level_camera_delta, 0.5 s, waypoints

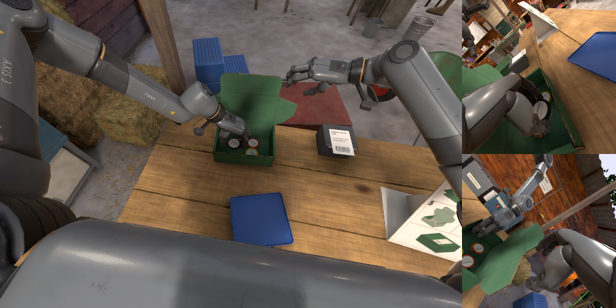R 215 375 473, -39 82 42, -87 -47 11, 58, tips 17 9 123, 27 84 125, 6 84 124, -13 40 67. L 12 541 372, -1 100 -1, -100 -1 1, 45, tips 17 -15 123, 26 -76 125, 6 -77 125, -14 -43 56. Base. Head 9 59. Camera 636, 0 86 52, 100 0 0

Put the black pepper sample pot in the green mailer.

R500500500500500500501t500500500i500500500m500500500r500500500 L500567498500500500485t501489499i500505500m500506499r500500500
